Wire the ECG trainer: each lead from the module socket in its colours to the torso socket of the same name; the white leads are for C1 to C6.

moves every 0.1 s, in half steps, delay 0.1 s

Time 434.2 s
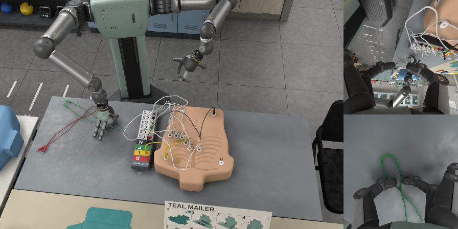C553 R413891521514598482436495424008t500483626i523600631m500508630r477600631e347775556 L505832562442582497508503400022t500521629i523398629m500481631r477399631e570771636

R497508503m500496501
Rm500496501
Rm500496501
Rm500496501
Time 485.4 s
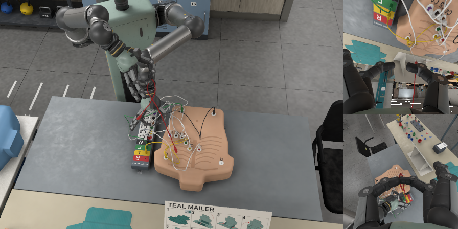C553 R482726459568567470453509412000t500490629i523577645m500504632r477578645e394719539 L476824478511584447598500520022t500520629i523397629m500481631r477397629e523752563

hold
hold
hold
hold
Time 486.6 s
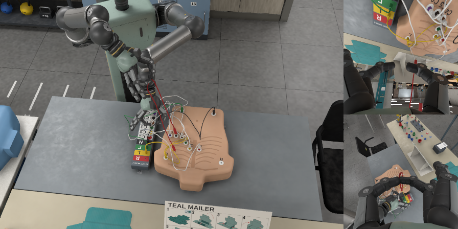C553 R482726459568567470453509412000t500490629i523577645m500504632r477578645e394719539 L476824478511584447598500520022t500520629i523397629m500481631r477397629e523752563

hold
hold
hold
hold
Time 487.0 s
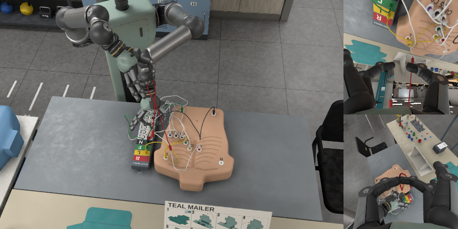C553 R482726459568567470453509412000t500490629i523577645m500504632r477578645e394719539 L476824478511584447598500520022t500520629i523397629m500481631r477397629e523752563

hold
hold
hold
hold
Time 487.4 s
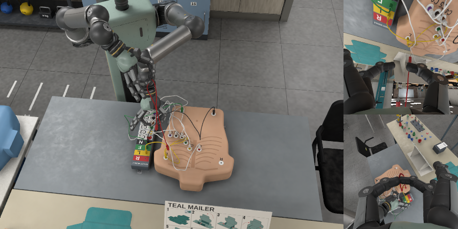C553 R482726459568567470453509412000t500490629i523577645m500504632r477578645e394719539 L476824478511584447598500520022t500520629i523397629m500481631r477397629e523752563

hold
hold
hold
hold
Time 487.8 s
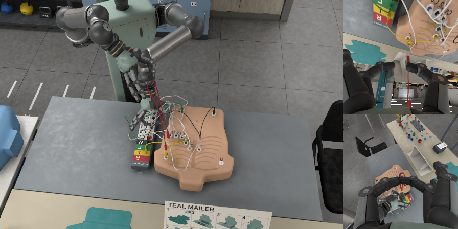C553 R482726459568567470453509412000t500490629i523577645m500504632r477578645e394719539 L476824478511584447598500520022t500520629i523397629m500481631r477397629e523752563

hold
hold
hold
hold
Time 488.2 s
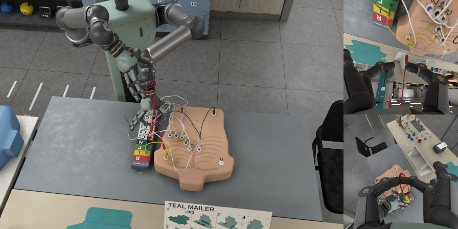C553 R482726459568567470453509412000t500490629i523577645m500504632r477578645e394719539 L476824478511584447598500520022t500520629i523397629m500481631r477397629e523752563

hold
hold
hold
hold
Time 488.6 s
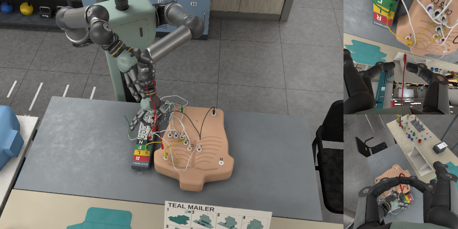C553 R482726459568567470453509412000t500490629i523577645m500504632r477578645e394719539 L476824478511584447598500520022t500520629i523397629m500481631r477397629e523752563

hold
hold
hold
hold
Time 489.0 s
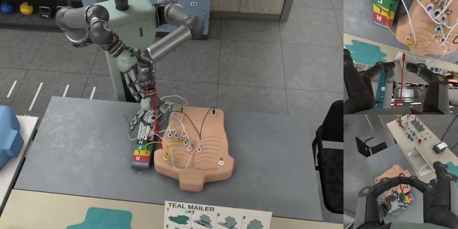C553 R482726459568567470453509412000t500490629i523577645m500504632r477578645e394719539 L476824478511584447598500520022t500520629i523397629m500481631r477397629e523752563

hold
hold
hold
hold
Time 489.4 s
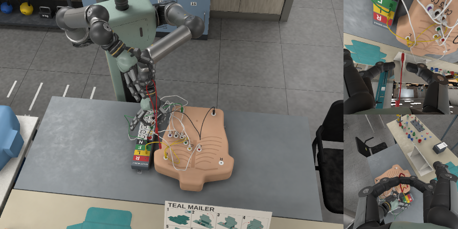C553 R482726459568567470453509412000t500490629i523577645m500504632r477578645e394719539 L476824478511584447598500520022t500520629i523397629m500481631r477397629e523752563

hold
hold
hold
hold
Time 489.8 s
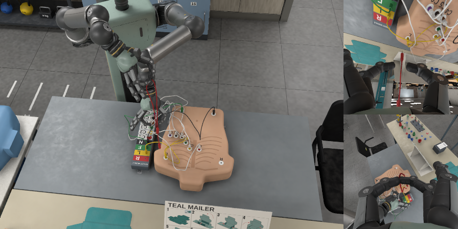C553 R482726459568567470453509412000t500490629i523577645m500504632r477578645e394719539 L476824478511584447598500520022t500520629i523397629m500481631r477397629e523752563

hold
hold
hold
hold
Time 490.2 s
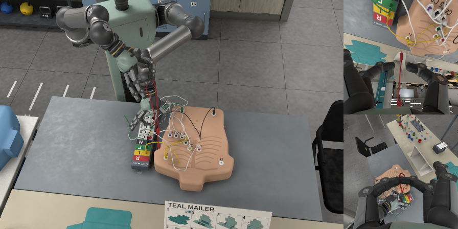C553 R482726459568567470453509412000t500490629i523577645m500504632r477578645e394719539 L476824478511584447598500520022t500520629i523397629m500481631r477397629e523752563

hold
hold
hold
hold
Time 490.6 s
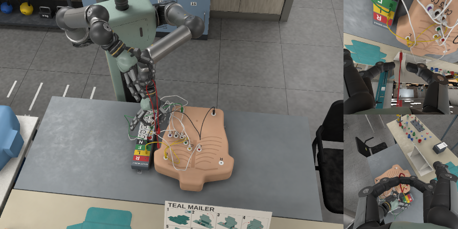C553 R482726459568567470453509412000t500490629i523577645m500504632r477578645e394719539 L476824478511584447598500520022t500520629i523397629m500481631r477397629e523752563

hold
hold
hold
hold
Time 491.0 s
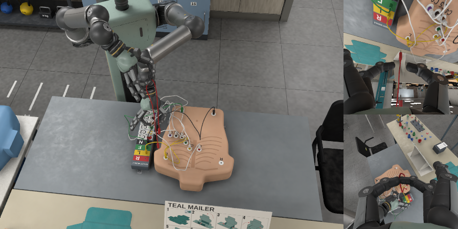C553 R482726459568567470453509412000t500490629i523577645m500504632r477578645e394719539 L476824478511584447598500520022t500520629i523397629m500481631r477397629e523752563

L502510485
L504520468500502500500
L507520461
L507516463
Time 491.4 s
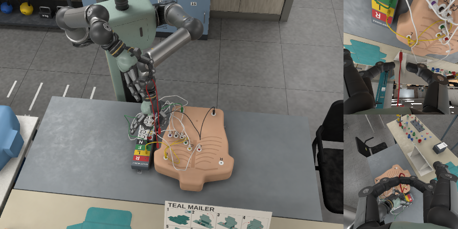C553 R482726458568567470453509412000t500490629i523577645m500504632r477578645e394719539 L477828471510584447598500519022t500520629i523397629m500481631r477397629e521755561

L505508472
L502502485
L503498495
hold
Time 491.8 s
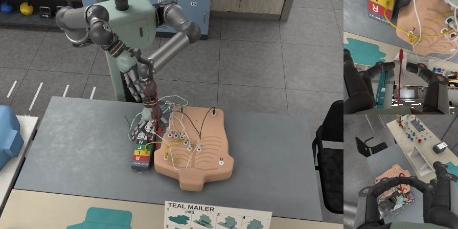C553 R482726459568567470453509412000t500490629i523577645m500504632r477578645e394719539 L478829467510584447598500519022t500520629i523397629m500481631r477397629e519757560

hold
hold
L502512491
L503524481498500499500
L504526474
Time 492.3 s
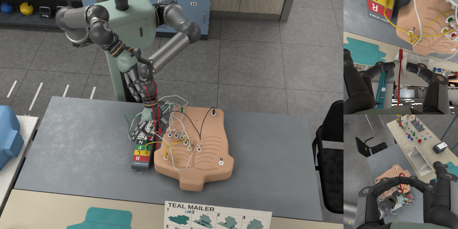C553 R482726459568567470453509412000t500490629i523577645m500504632r477578645e394719539 L478831466510584447598500519022t500520629i523397629m500481631r477397629e518759559

L503518472
L503510479
L503504489t500497500m500502500
L501500498t500494500m500505500
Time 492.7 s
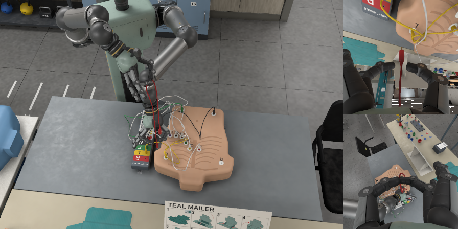C553 R482726458568567470453509412000t500490629i523577645m500504632r477578645e394719539 L479835460511584446598500519022t500520629i523397629m500481631r477397629e515762557

hold
Lm500505500
Lt500497500m500505500
Lt500497500m500505500
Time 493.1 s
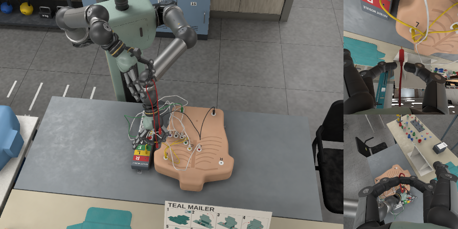C553 R482726459568567470453509412000t500490629i523577645m500504632r477578645e394719539 L479835459511584446598500519011t500515629i523397629m500486631r477397629e515762557

Lt500497500m500505500
Lt500496500m500505500
Lt500496500m500505500
Lt500496500m500505500
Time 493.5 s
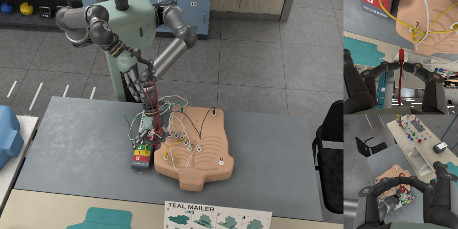C553 R482726459568567470453509412000t500490629i523577645m500504632r477578645e394719539 L479835459511584446598500519003t500512630i523397629m500491631r477397629e515762557

Lt500498498m500505497r500501501
Lt500493495i500505504m500512492r500504503
Lt500488491i500506505m500519486r500506505
Lt500487491i500506505m500521485r500506505
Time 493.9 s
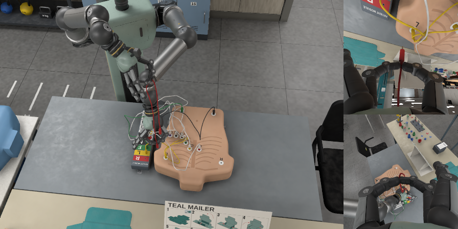C553 R482726459568567470453509412000t500490629i523577645m500504632r477578645e394719539 L479835459511584446598500519001t500511630i523399631m500492631r477399630e515762557

Li500506505r500506505
Lt500487491i500506505r500506505
Li500507505r500507505
Li500507504r500507504
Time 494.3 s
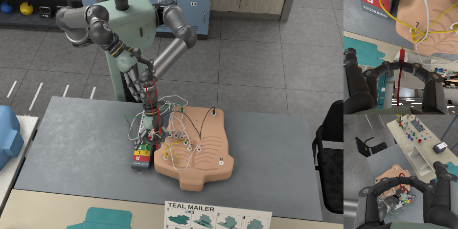C553 R482726459568567470453509412000t500490629i523577645m500504632r477578645e394719539 L479835459511584446598500519001t500511630i523406636m500493631r477406636e515762557

Li500507504r500507504
L497498503i500507504r500507504
R501506504 L480500509500498502500i500507504r500507504
R501516504 L456506515501496504500i500507504r500507504
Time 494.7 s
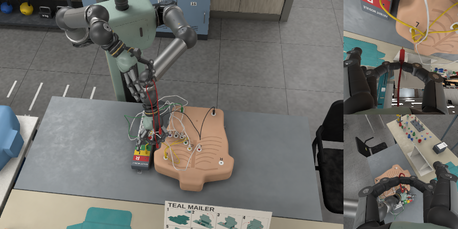C553 R482726459568567470453509412000t500490629i523577645m500504632r477578645e393719539 L478835460511584446598500520001t500511630i523414641m500493631r477414641e514762556

R499540502 L441526519503494503500i500506503r500507503
R497564503 L435548520503492503500e451524483
R497590503 L447572517502492501500
R499604502 L464588513502494501500
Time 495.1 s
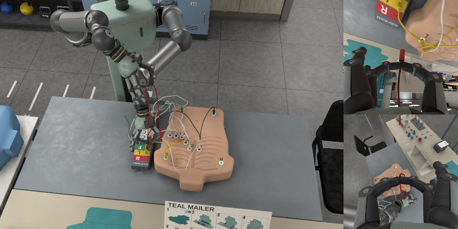C553 R482737459568567470453509412000t500490629i523577645m500504632r477578645e382723534 L466843463511585448597502524001t500511630i523421645m500493631r477422645e505767553

R502598501 L482588509503496503500
R505584505 L493578506500496502500
R504562507 L499558504
R501542506 L499538504
